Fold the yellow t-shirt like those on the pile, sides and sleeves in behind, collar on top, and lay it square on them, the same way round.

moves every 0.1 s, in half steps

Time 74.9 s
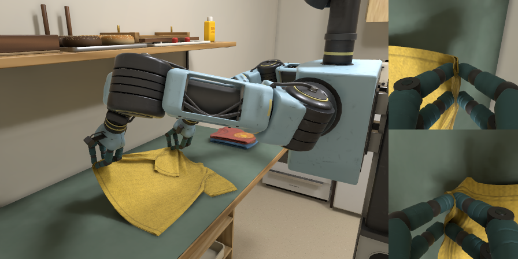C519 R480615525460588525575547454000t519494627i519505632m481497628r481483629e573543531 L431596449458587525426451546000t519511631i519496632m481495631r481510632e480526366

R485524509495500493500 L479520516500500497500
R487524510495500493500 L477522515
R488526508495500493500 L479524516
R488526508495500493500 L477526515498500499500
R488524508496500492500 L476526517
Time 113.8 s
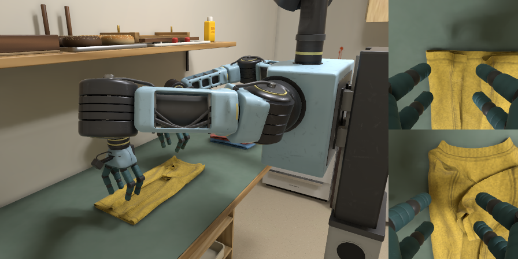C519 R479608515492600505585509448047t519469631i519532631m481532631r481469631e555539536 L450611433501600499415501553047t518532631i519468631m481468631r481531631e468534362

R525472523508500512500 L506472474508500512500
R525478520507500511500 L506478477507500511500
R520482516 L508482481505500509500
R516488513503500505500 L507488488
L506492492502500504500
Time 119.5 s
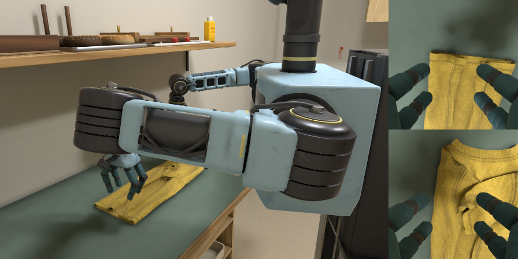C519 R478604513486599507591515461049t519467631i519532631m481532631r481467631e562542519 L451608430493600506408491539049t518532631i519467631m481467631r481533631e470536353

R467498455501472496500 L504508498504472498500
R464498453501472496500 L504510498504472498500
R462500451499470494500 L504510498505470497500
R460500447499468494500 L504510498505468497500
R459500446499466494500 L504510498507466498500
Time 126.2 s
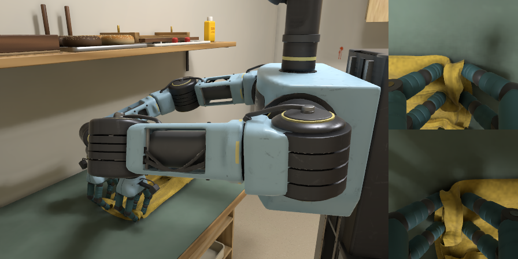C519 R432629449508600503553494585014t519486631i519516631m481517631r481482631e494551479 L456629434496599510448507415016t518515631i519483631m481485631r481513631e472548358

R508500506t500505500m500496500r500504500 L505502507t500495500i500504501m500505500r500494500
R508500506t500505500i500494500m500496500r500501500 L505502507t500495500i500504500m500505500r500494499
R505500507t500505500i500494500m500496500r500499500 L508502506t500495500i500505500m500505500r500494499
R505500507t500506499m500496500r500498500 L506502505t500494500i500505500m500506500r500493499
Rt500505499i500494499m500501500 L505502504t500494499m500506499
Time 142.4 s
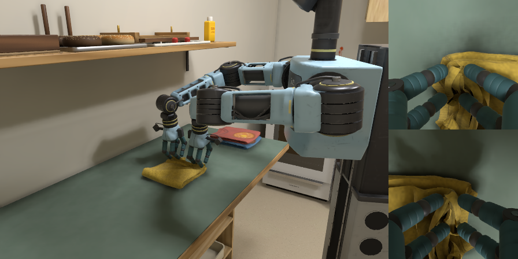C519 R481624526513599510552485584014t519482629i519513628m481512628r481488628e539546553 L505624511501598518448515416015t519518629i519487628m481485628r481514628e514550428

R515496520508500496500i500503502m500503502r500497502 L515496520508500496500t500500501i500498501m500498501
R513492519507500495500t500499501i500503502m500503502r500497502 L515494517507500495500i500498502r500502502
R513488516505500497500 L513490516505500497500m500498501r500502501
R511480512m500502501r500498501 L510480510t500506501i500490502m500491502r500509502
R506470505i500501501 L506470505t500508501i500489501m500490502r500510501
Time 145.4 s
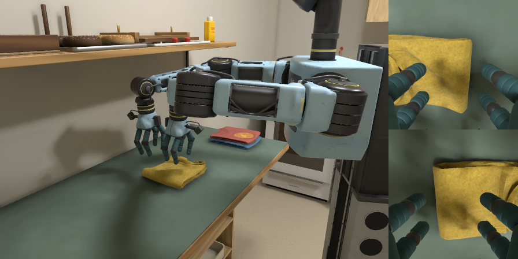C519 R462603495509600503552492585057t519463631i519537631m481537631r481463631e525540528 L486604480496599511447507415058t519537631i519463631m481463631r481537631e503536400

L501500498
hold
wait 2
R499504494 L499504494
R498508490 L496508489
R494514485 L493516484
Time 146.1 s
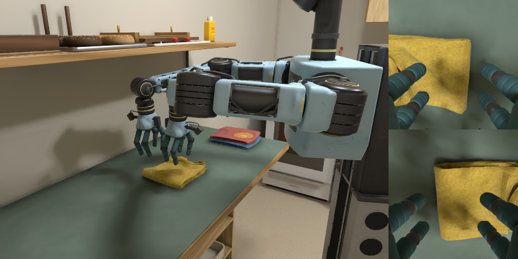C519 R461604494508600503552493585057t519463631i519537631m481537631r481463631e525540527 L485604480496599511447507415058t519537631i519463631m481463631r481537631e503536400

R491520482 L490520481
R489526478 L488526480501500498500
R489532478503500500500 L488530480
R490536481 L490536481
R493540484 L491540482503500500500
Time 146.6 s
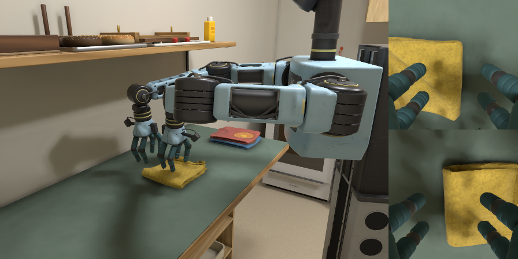C519 R459609491509600504552492585057t519463631i519537631m481537631r481463631e523544521 L483609476497599511447508415058t519537631i519463631m481463631r481537631e503539397

R494544485 L493544484
R496548486 L494548485
R496550489503500500500 L496550489501500498500
R498550493 L498550493
R501548496 L501548496
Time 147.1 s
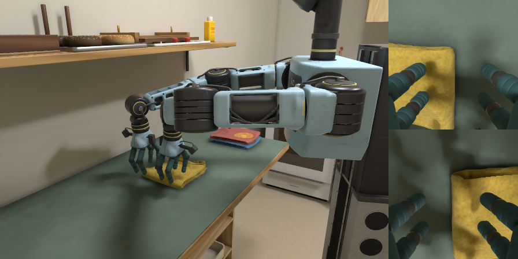C519 R457619489510599505552491585057t519463631i519537631m481537631r481463631e522549513 L481619474498599512447509415058t519537631i519463631m481463631r481537631e502543396

R503546500 L501544498
R504540501 L503540500502500501500
R504538501 L503538500
R504530498 L501532498
R503526500 L501526498
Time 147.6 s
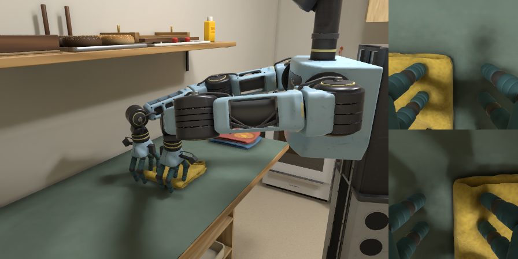C519 R457626489510599506552490585057t519463631i519537631m481537631r481463631e523554509 L481626474498599513447510416058t519537631i519463631m481463631r481537631e503548397

R504516498 L501516498
hold
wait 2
Rm500499500
hold
Rt500501500i500499500r500501500 Lt500499500i500501500m500501500r500499500
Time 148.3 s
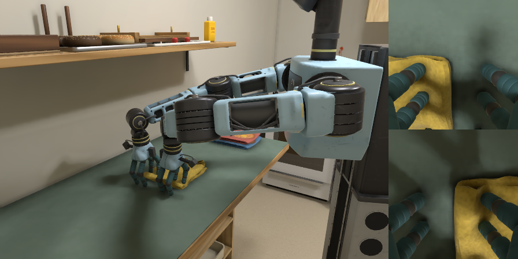C519 R457629488510599506552490585058t519463631i519537631m481538631r481463631e523555507 L481629473498599513447510416058t519537631i519463631m481463631r481537631e503549397

R504500501500500500500t500505500i500495500m500495500r500505500 L504500501t500495500i500505500m500505500r500495500
R505498504501500498500 L505500504500500500500
R508498506t500505500i500495500m500495500r500505500 L506498505501500498500t500495500i500505500m500505500r500495500
R508498506501500498500t500505500i500495500m500495500r500505500 L505500507t500495500i500505500m500505500r500495500
R508500506503500500500t500505500i500495500m500495500r500505500 L505500507504500498500t500495500i500505500m500505500r500495500
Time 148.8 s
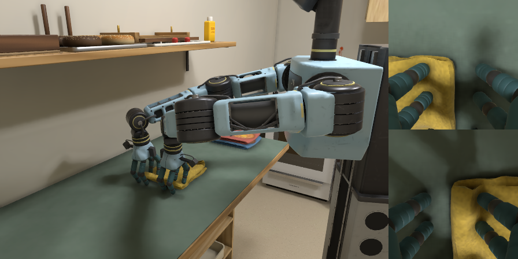C519 R458629489510599507552489585048t519469631i519533631m481534631r481468631e523555507 L482629474498599514448511416048t519531631i519467631m481468631r481532631e503549397

R508500506504500498500t500505500i500495500m500495500r500505500 L505500507t500495500i500505500m500505500r500495500
R509500508t500505500i500495500m500495500r500505500 L506500505504500498500t500495500i500505500m500505500r500495500
R509500508504500498500t500505500i500495500m500495500r500505500 L506500505504500498500t500495500i500505500m500506500r500495500
R509500508504500498500t500505500i500495500m500495500r500506500 L505500507504500498500t500495500i500505500m500506500r500495500
R509498508505500497500t500505500i500495500m500495500r500506500 L506500508505500497500t500495500i500505500m500506500r500495500
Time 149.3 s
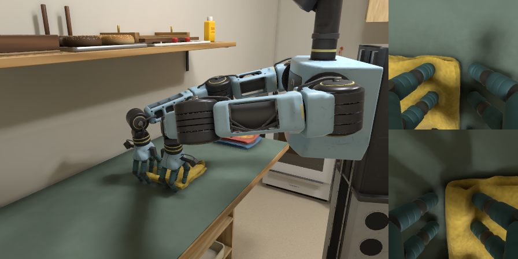C519 R459629491512599510552486584033t519477631i519527631m481527631r481476631e523555508 L483629476500599517448514416033t519523631i519473631m481476631r481524631e503550397

R508498506t500505500i500495500m500494500r500506500 L506500508505500497500t500495500i500505500m500506500r500495500
R508498506505500497500t500505500i500495500m500494500r500506500 L506500505505500497500t500495500i500505500m500506500r500495500
R508500506505500497500t500505500i500495500m500494500r500506500 L506500505505500497500t500495500i500505500m500506500r500495500
R509500508505500497500t500505500i500495500m500494500r500506500 L506500505t500495500i500505500m500506500r500495500
R509500508t500505500i500495500m500494500r500506500 L505498507504500498500t500495500i500505500m500506500r500495500
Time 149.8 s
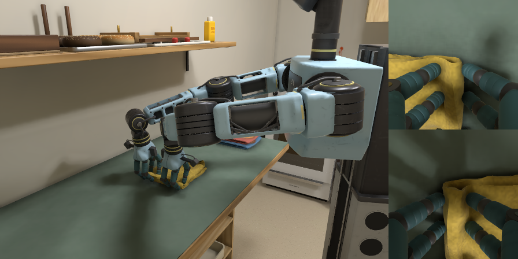C519 R459629492514598513552481583020t519485631i519521631m481521632r481484631e523555505 L484629477502598520448518416020t519516631i519480631m481483632r481517631e503551396

R509498508t500505500i500495500m500494500r500506500 L506498508t500495500i500505500m500506500r500495500
R509498508t500506500i500495500m500494500r500506500 L506498508t500494500i500505500m500507500r500494500
R508498509t500506500i500495500m500493500r500506500 L506498508t500494500i500506500m500507500r500494500
R508498509t500506499i500494499m500493499r500507499 L506500508t500494499i500506499m500507499r500493499
Rt500506499i500494499m500492499r500507499 Lt500494500i500506500m500508499r500493499
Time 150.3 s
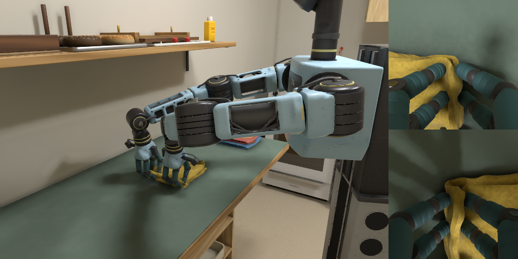C519 R460628493514598514551481584009t519491632i519516631m481515632r481490632e523555508 L484628478502598521448519417008t519509631i519485631m481489632r481512632e503551397

Rt500506499i500494499m500492499r500507499 Lt500494499i500506499m500508498r500493499
Rt500501500i500494500r500507499 Lt500494500i500506500m500508499
Rm500497499r500502499 Lt500498499i500507499m500503499r500498499
Rt500508496i500488495m500486494r500513494 Lt500491496i500513495m500514494r500487495
Rt500519490i500474486m500471484r500528484 Lt500480489i500529485m500530483r500471484
Rt500528483i500462474m500459472r500539471 Lt500471481i500540472m500541469r500460471
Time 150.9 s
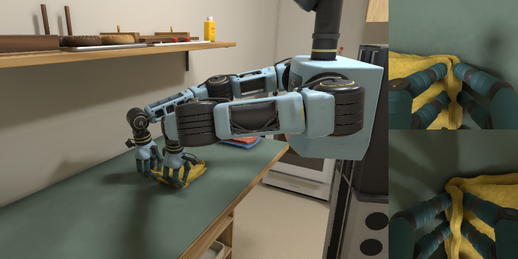C519 R460628493515598513552481583004t518493631i519513632m481513632r481493632e523554509 L484628479502598521448519417003t519507632i519487632m481491632r481511632e503551397

Rt500528482i500461472m500458470r500539469 Lt500471481i500541470m500542467r500459469
L501502498
Lt500472481
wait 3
R503494500 L503494500497500500500
R504484501499500502500 L503486500
R505472504497500503500 L503476503496500502500
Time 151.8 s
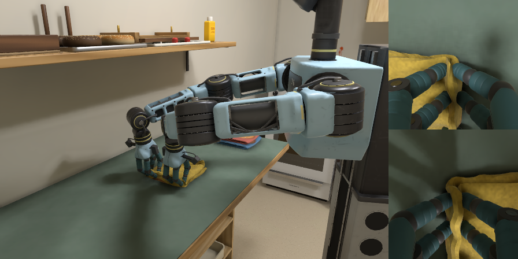C519 R460627493514598513552481584003t518494631i519513631m481512632r481493631e523554510 L485627479503598521448519416002t519505631i519487632m481492632r481510632e503550397

R508464506495500503500 L505468504495500503500
R509456508495500503500 L508458506495500503500r500459469
R512450510493500505500 L511452509493500505500
R516448513492500504500 L514448511493500505500
R519446515492500504500 L516446515492500506500
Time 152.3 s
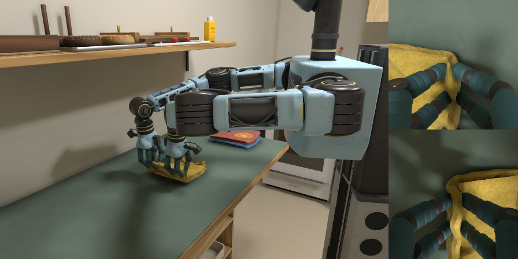C519 R462619495512599509552486584003t518494631i519513631m481512632r481493631e523548520 L486619480500599517448514416002t519505631i519487632m481492632r481510632e503546398

R522444518492500504500 L520444519491500505500
R525444520492500504500 L522444521491500505500
R526446521492500504500 L526446521492500504500
R528448523492500504500 L528448520493500505500
R529450521492500504500 L529450518493502505500
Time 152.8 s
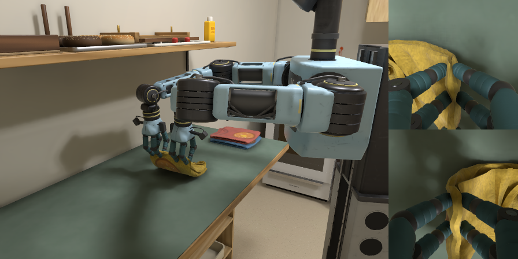C519 R466609499508600504552492585003t518494631i519513631m481512632r481493632e527543533 L490609484497599511448508415002t519505631i519487632m481492632r481510632e503539403

R529452518 L527454517495500503500
R529458516495500503500 L529458516495500503500
R528462513 L527464514496500502500e508472522
R525470510496500502500e517480530 L525470510496500502500e508474519
R521474509 L522476508e506480515
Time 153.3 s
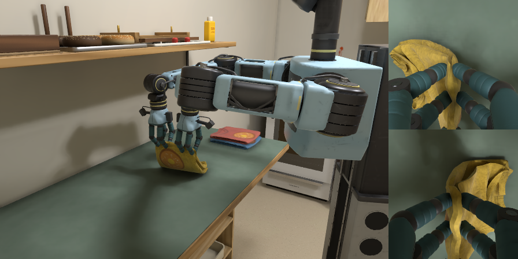C519 R471601502506600501553496585003t518493631i519513631m481512632r481493632e531539542 L495602487495600508447504415002t519505631i519487632m481492632r481510632e505534407

R515482507 L515482504e503494513
L509490502e502496507
Le501502506
R503498497
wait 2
L503500497499500502500
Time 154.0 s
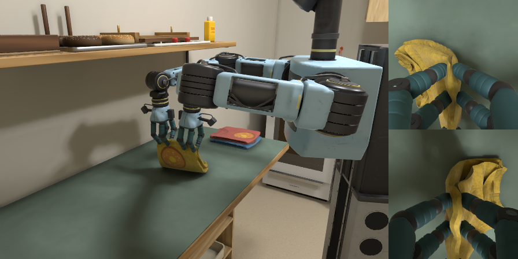C519 R472600503507600500553496585003t518493631i519513631m481512632r481493632e533537544 L496600488495600508447504415002t519505631i519487632m481492632r481510632e505533408

hold
R505498497 L507498495
R509496495 L509496495
R513496493499500502500 L512496492
R516494490 L516494490
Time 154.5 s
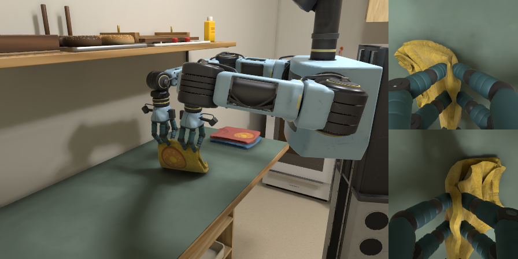C519 R473600502506600500552497585003t519493631i519513631m481512632r481493632e533537544 L497600487494600507448503415002t519505631i519487632m481492632r481510632e505532408

R519494490 L517494488500502500500
R519494490499502502500 L519494487
R520494488 L519494487499502502500
R522492489 L520492485
R523490488498502499500 L523492485497502500500
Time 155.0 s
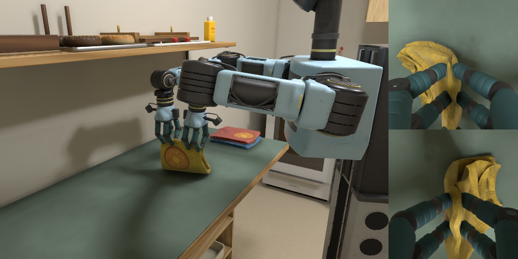C519 R476599501505600500553498585003t518493631i519513631m481512632r481493632e534536547 L500599486494600507447503415002t519505631i519487632m481492632r481510632e505531406

R524490489497504500500 L523490485497504500500
R526488487 L524488483497504500500
R526488487497504500500 L523486485499504502500
R526486487499504502500 L524486483499504502500
R526484487499506502500 L524486483497506500500
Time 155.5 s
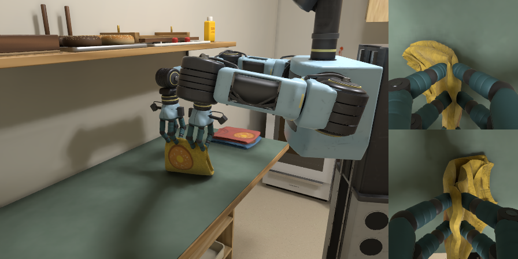C519 R481597499505600498555499583003t518493631i519513631m481512632r481493632e536535549 L504597483493600506444501417002t519505631i519487632m481493632r481510632e505529404

R527484486499506502500 L522484482496506502500
R527482486496506502500 L522482482496506502500
R527480486496508502500 L522480479496506502500
R527478486496508502500 L523478478496508502500
R527476483496510502500 L520476475496510502500
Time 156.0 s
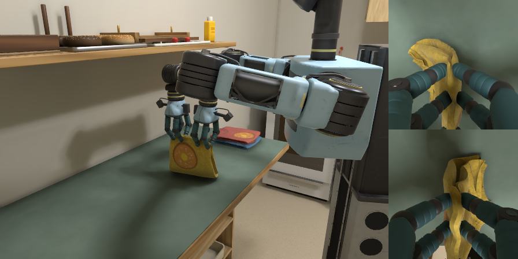C519 R486593496503600496559502580003t518493631i519513631m481512632r481493632e539534552 L508593479492600504441499419002t519505631i519488632m481493632r481510632e505527402

R525474485496512502500 L519474474495512503500
R524472483495512503500 L517472473495514503500
R524470483495514503500 L514470473496514505500
R521468484495516503500 L511470473495516503500
R520468485495516503500 L509468474493516505500
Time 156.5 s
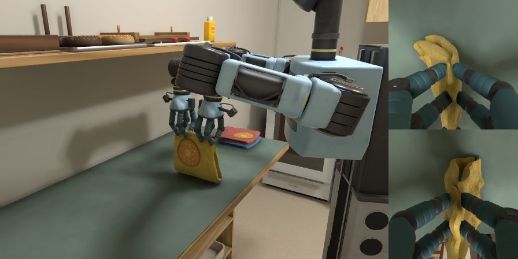C519 R490588494501600493566505575003t518493631i519512631m481512632r481493632e541532554 L511588475490599502434495425002t519505631i519488632m481493632r481510632e505523399

R516466487495518506500 L503468474493518505500
R514466489495520506500 L500466474495520506500
R514464489494522508500 L499466473494522508500
R514464489492524506500 L496464473494524508500
R513462487492524509500 L494464472491526508500
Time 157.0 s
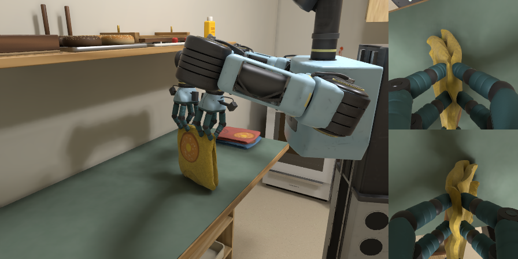C519 R492581491495599489576511565003t518493631i519512631m481511632r481493632e544530556 L510581470486599500424489436001t519505631i519488632m481493632r481510632e506519395

R512462489492526509500m500460470 L492464472491526508500
R510464488492528509500 L489464473491528511500
R510466488492530509500 L487466471493530512500
R509468486493532512500 L483468470493530512500
R507472488493532512500 L480470471493532512500
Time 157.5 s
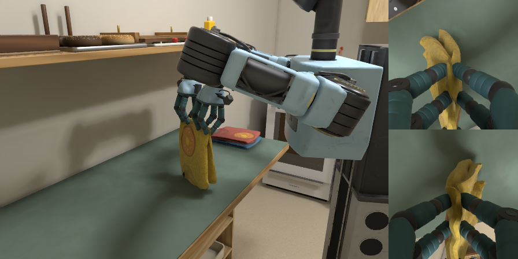C519 R494575489486598486584519550003t517493631i519512631m481511632r481493632e546528558 L508575465479598498415481450001t519505631i519488632m481493632r481510632e507516391

R506474487493534515500 L474474471491532514500
R501474486493536515500 L470474473493536515500
R499476486493536515500 L465476474493536518500
R497478485495536516500 L463478472493536518500
R497482485495536516500e503482497 L462482474496536517500
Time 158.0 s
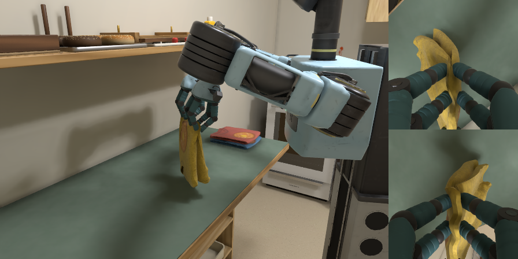C519 R493571487474596486591529529002t517493631i519512631m481511631r481493632e548526559 L502571460469595500409471472001t519505631i519488631m481493632r481510632e508514385

R495484483496536517500 L463486475496534517500
R495488483497534516500 L465490477497532516500
R495492483499532514500 L465492479497530516500
R495494483499528514500 L467494481499528514500
R494496485499526514500 L468496482499526514500
